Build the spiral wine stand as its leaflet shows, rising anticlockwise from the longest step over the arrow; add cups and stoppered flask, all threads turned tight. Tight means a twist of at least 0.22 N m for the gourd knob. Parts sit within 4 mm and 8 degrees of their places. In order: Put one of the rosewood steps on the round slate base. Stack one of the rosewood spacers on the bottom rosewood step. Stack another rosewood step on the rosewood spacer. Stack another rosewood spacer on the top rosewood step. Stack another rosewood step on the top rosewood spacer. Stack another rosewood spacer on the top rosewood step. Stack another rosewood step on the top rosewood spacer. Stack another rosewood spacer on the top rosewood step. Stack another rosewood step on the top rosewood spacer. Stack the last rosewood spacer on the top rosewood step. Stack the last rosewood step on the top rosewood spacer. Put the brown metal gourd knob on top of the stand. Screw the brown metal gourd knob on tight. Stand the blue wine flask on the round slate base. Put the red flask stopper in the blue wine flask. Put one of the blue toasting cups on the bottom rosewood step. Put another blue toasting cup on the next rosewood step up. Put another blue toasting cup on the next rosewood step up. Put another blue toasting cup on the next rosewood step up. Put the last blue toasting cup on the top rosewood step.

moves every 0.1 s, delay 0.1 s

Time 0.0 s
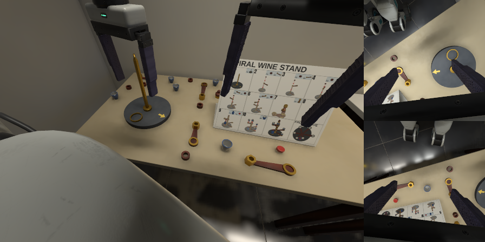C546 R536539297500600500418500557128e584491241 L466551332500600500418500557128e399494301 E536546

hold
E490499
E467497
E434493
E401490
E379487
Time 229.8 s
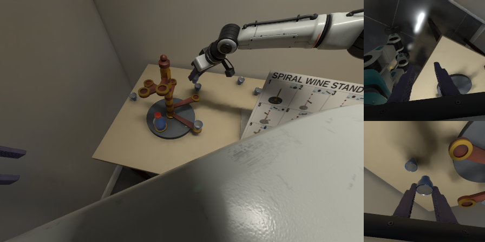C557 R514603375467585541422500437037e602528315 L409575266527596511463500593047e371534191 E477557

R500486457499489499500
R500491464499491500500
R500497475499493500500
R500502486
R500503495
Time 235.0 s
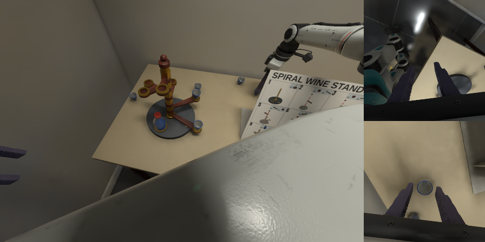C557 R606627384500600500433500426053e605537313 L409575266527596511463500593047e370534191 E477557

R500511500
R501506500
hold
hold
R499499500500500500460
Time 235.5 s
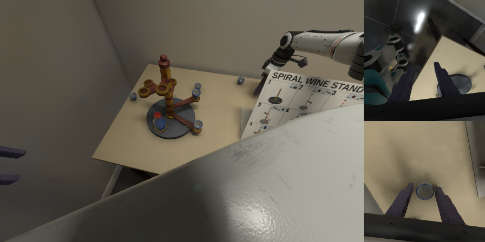C557 R606631384500600500433500426053e604538314 L409575266527596511463500593047e370534191 E477557

R500500500500500500460
R500501500500500500460
hold
R500500500500500500460
R500500500500500500490
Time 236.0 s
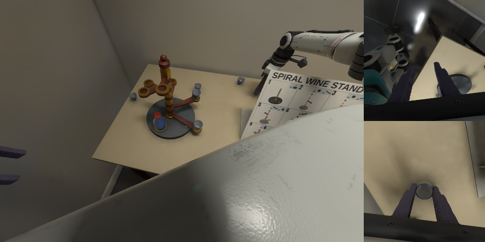C557 R606631384500600500433500426037e604538314 L409575266527596511463500593047e371534191 E477557

R500500500500500500490
R500500500500500500490
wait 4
R497489500
R491478499
R477474496
R463475494e505484496 Le499500500
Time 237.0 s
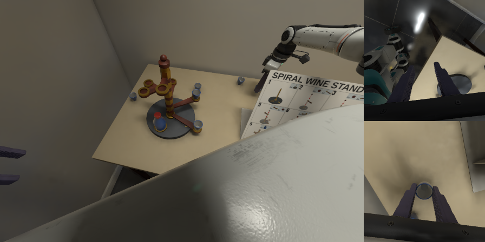C557 R601624384500600501433500426037e607534312 L409575266527596511463500593047e370534191 E477557

R456477492e502485498
R452480492e498489501
R450482491e494491505
R448483492e490492508
R449484492e487492510
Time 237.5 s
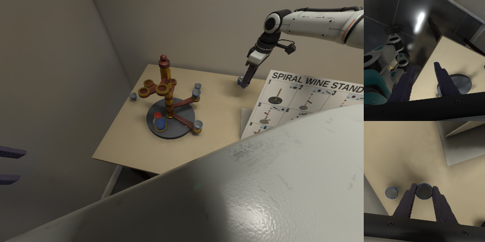C557 R574613379500600500433500426037e605528313 L409575266527596511463500593047e370534191 E477557

R449485491e485492511
R449485491e482491512
R449484492
R449484492
R449484492
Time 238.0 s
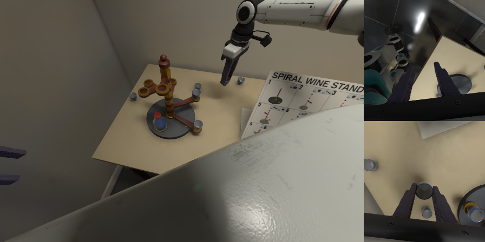C557 R546604374500600500433500426037e595523319 L409575266527596511463500593047e371534191 E477557

R449485492
R448485492e469490512
R449485491e466487511
R449484492500500500500
R449485494
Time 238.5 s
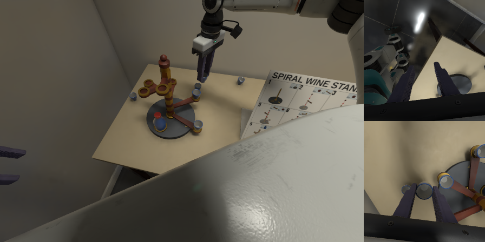C557 R517595369500600500433500426037e577518325 L409575266527596511463500593047e371534191 E477557

R448487495
R449489498
R452491502e453497503
R462497507
R473501511
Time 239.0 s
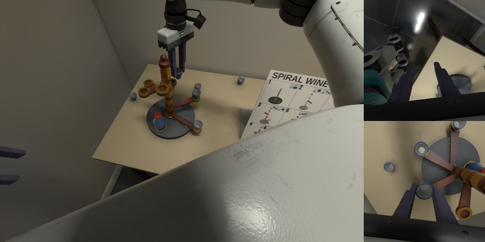C557 R491590369501600499433500426037e553517327 L409575266527596511463500593047e371534191 E477557

R487503508
hold
R500500501
hold
hold
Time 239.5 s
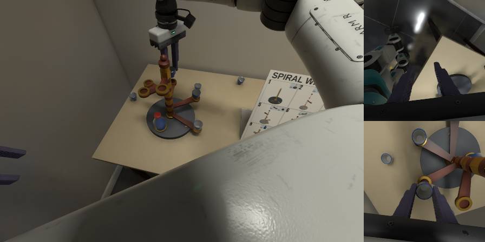C557 R488591371500600500433500426037e548518327 L409575266527596511463500593047e370534191 E477557

R500507499
R501513499
R501514500
R500510500
R500508500
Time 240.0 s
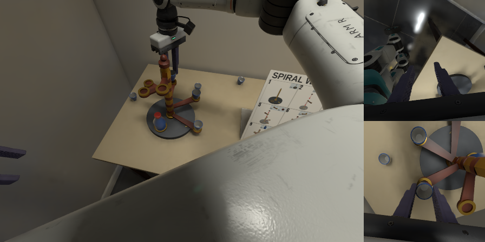C557 R488596371500600500433500426037e549521328 L409575266527596511463500593047e370534191 E477557

R500506500
R500506500
R500505500500500500516
hold
hold
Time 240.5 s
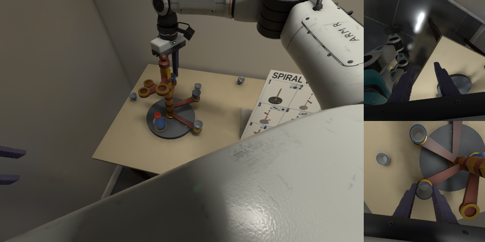C557 R488599371500600500433500426040e549522328 L409575266527596511463500593047e371534191 E477557

hold
hold
hold
R501486501
R504473503501500501500
R511473507502500502500e514484498
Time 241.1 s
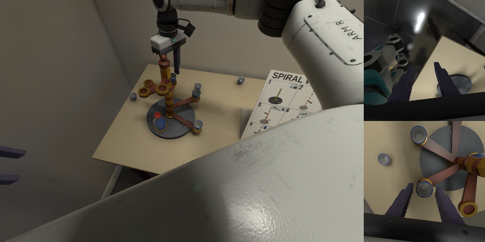C557 R488593372499600501433500426053e550520328 L409575266527596511463500593047e371534191 E477557

R520481512502500502500e520488498
R530492519503500504500e530496500
R536503523505500506500e539502500
R537517524506500506500
R534527522506500506500
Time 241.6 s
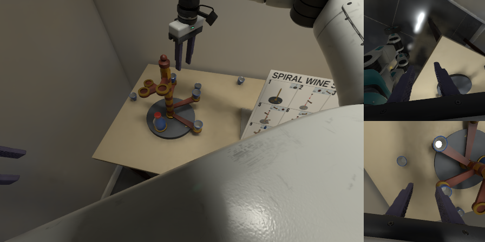C557 R504591382491599508433500426053e567518327 L409574266527596511463500593047e370534191 E477557

R530535520506500506500
R527538518506500506500
R524540516505500506500e523520496
R520540514505500505500e517517496
R514536510504501503500
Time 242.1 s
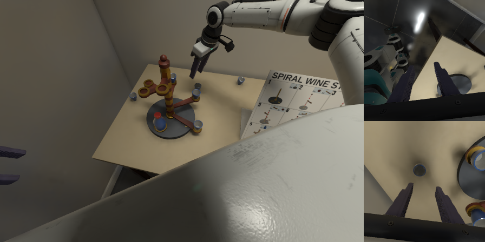C557 R519612392480596518433500426053e581530325 L409575266527596511463500593047e370534191 E477557

R509529506502501502500
R503516503
hold
hold
hold
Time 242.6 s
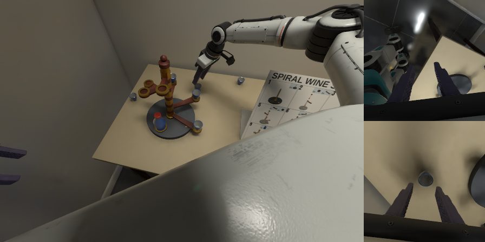C557 R521620393478596520432500426053e582534325 L409575266527596511463500593047e371534191 E477557

R500508500
R500515500
R499518500
R499517500
R500515499
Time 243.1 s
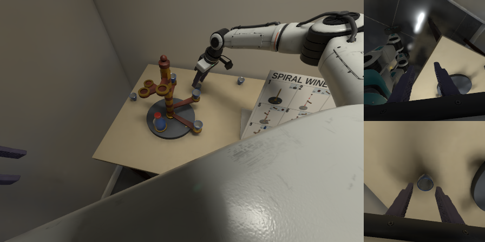C557 R521628393478596520432500426053e581538326 L409575266527596511463500593047e371534191 E477557

R500511500
R500506500
hold
hold
R500500500500499500460
R500500500500499500460
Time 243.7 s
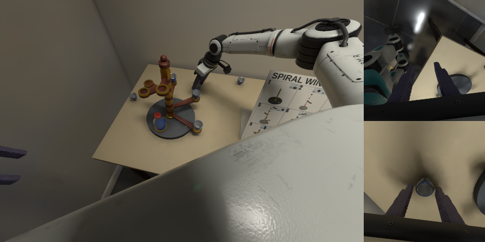C557 R521631393478596520433500426053e580539326 L409575266527596511463500593047e371534191 E477557

R500500500500500500460
R500500500500500500460
R500501500500500500490
R500500500500500500490
R500500500500500500490
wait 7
R498487499
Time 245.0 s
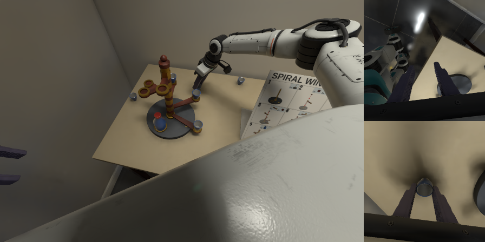C557 R521630393478596520433500426038e580539326 L409575266527596511463500593047e371534191 E477557

R495472497e504482500
R488461493
R482458489
R479458486
R477459485
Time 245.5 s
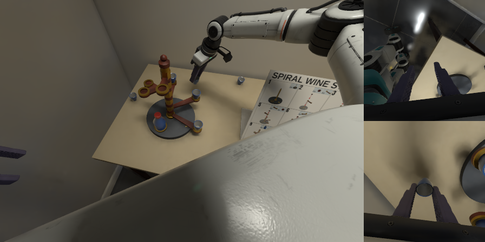C557 R514610389478595520433500426038e582528325 L409575266527596511463500593047e371534191 E477557

R476459485e492479501
R475460485e489478501
R474461484
R472463482
R469466481
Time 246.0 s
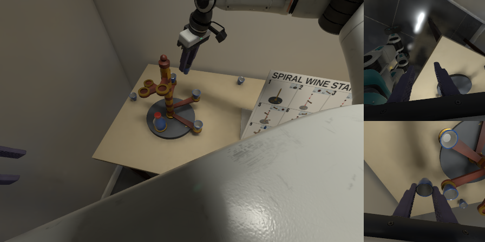C557 R499589380478596520433500426038e577518325 L409575266527596511463500593047e370534191 E477557

R467468480
R464474478e477483500
R462480477e474484500
R460488475e472489500
R459495474e470493500
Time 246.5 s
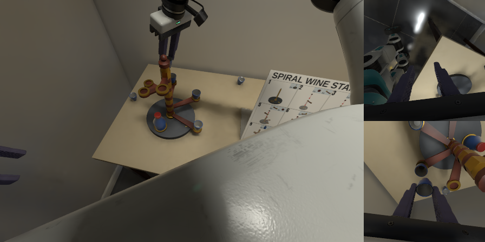C557 R479576367479596520433500426038e563509325 L409575266527596511463500593047e370534191 E477557

R461500476e470496500
R465503479e473498499
R476507486
R487509492
R495506497
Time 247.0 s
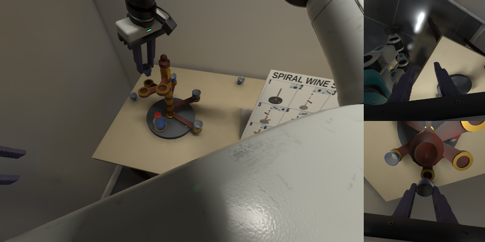C557 R464578357479596520433500426038e551509325 L409575266527596511463500593047e371534191 E477557

hold
hold
hold
R500508500
R500515500
R500515500
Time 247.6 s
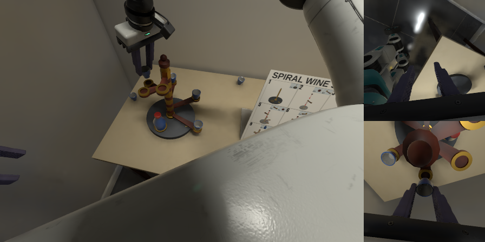C557 R463582357478596520433500426038e551511326 L409574266527596511463500593047e371534191 E477557

R501511500
R501509499
R500507500
R500506500
R500505500500500500515
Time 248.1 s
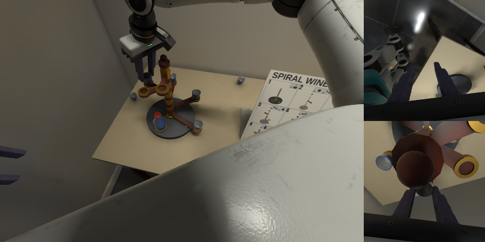C557 R463587357478596520433500426038e551513326 L409575266527596511463500593047e371534191 E477557

hold
hold
hold
hold
hold
R503490498 L504505515500496499500
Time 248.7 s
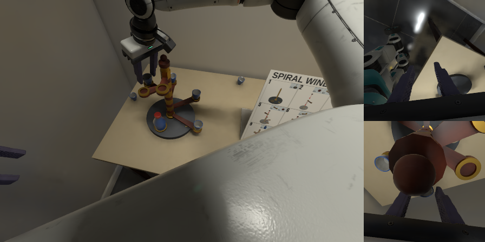C557 R464587357478596520433500426053e551513326 L409574266527596511463500593047e371534191 E477557

R507482498500501500500e507488497 L508511531501492498500
R512482501500502500500 L511516542501489498500
R518486503500503500500 L512517548502488497500
R525488507500505500500 L512518551502487497500
R531490511500507500500 L512518551502486498506
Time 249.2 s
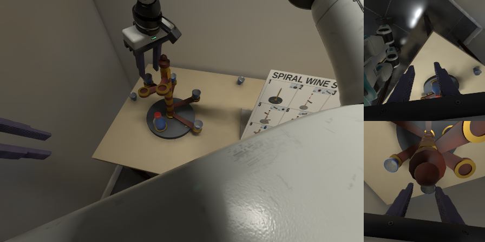C557 R470579357479595521430500429053e559508325 L414582286529594517447501585047e370540209 E477557

R539493515500509500500e530496497 L512518551503486498500e506509535
R546495518499510500500e533497495 L512518551504487498500e508508532
R549497520499511500500e534500494 L512517551504487498500
R549500521500511499500e532504494 L512517551503486498500
R549501521500511499500e530504493 L512518551503486498500
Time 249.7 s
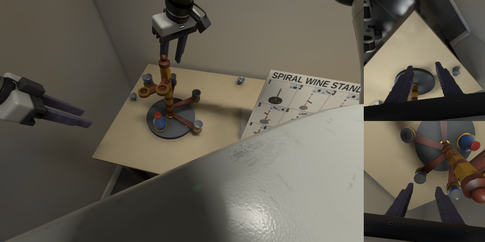C557 R496576368483595525417500445053e577508323 L422593317527592529426501567053e375545230 E477557

R549503521500512500500e529505492 L511518551504487498500
R548505521500512500500e527507492 L511517551504487498500
R548508521500511499500e524508492 L511518551504486498500
R548511521500511499500e522508492 L511518551504486499500
R548513520500512499500e520509492 L510518551504486499500
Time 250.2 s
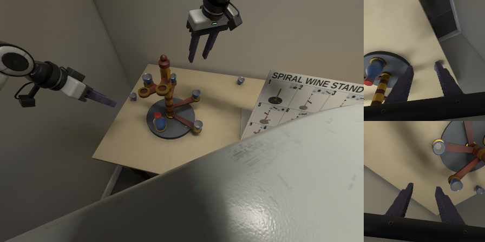C557 R521579379488595527408500462053e592512318 L427602342523589539413501549053e386550249 E477557

R547515520500512500500e518510493 L510518551505487499500
R546517520500512500500e516512494 L510520550505487499500
R545520519500512500500e513511495 L509521546504487499500
R544523519500511499500e511511495 L507522540503489500500
R543524518500511499500e508511497 L504521528503493500500
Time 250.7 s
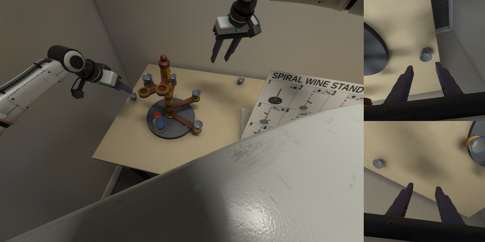C557 R546589390495596529401499484053e600519315 L433613369514586548404501527053e405555265 E477557

R543525518501512500500e506509498 L502518514502496500500
R542525518501511500500 L500511505
R542525518500511500500 L499503502501499501500
R542527517500511499500
R541528517501511499500
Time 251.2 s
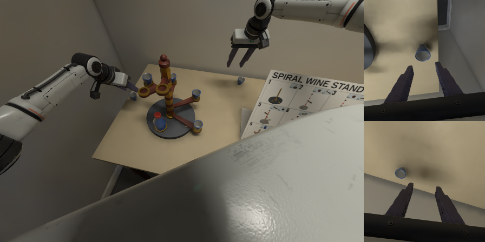C557 R570603400501596529400499506053e602525315 L434619375511585551402500522053e409556267 E477557

R538528516501510500500
R533528514501509500500
R522525510501506499500
R511520505500503499500
R504511502
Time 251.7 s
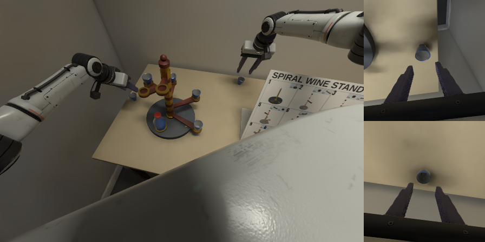C557 R587618407506596529402500521053e598533318 L434619375511585551402500522053e409556267 E477557

hold
R499500500501500500500
hold
hold
L500508500
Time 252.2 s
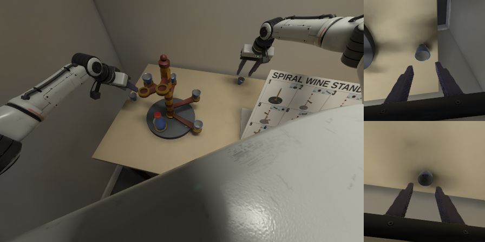C557 R587620408507595529402500522053e598533318 L434619375511585551402500522053e409556267 E477557

L500516500
L500519500
L499517500
L500514500
L500511500
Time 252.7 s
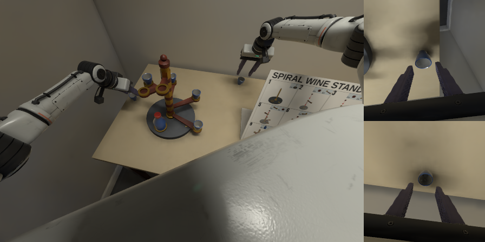C557 R587620408507595529402500521053e598533318 L433627375511585551402500522053e412560267 E477557

L500506500
L500502500
hold
L500500500500500500460
L500500500500500500460
L500500500500500500460
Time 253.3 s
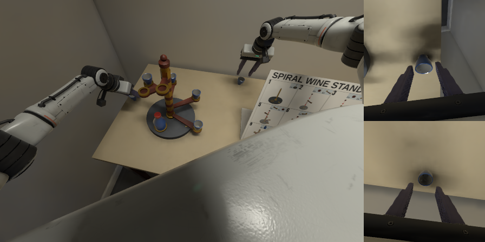C557 R587620408507595529402500522053e598533318 L434630375511585551402500522045e412561267 E477557

hold
L500501500500500500462
hold
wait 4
L500484500
L500467498
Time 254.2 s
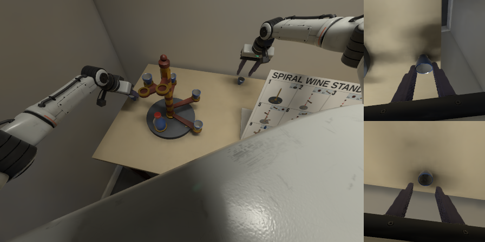C557 R587620408507595529402500521053e598533318 L434625375511585551402500521037e411560267 E477557

L501455491
L501453482e473480490
L502454474
L504458467
L505462462
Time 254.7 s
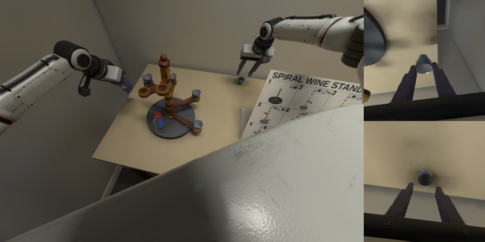C557 R587620408507595529402500521053e598533318 L435603363511585552402499521037e397551260 E477557

L507465460
L513465461
L519465464
L526464470e496482500
L533465475e503479508
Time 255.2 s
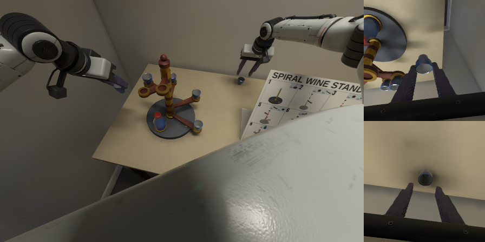C557 R587620408507595529402500521053e598533318 L443583344511585552402500521037e388544253 E477557

Re498497501 L538466481e504488508
L541468485e518483520
L538472489e520480521
L533478490e516484516
L523489493
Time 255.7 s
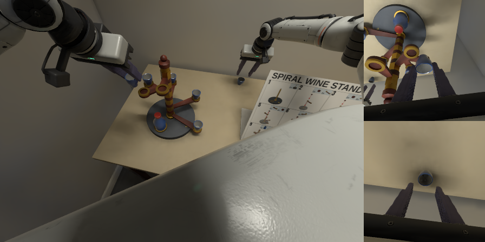C557 R587620408507595529402500522053e598532318 L463567335511585551402500521037e396534262 E477557

L513499496
hold
hold
L500500500
hold
R500501500 L500501500
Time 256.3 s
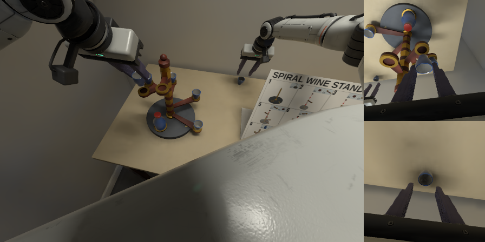C557 R587620408507595529402500522053e598532318 L467566334511585551402500522037e398534264 E477557

R500508500 L501508501
R500515500 L501514501
R500518500 L501515501
R500517500 L500512500
R500514500 L500509500
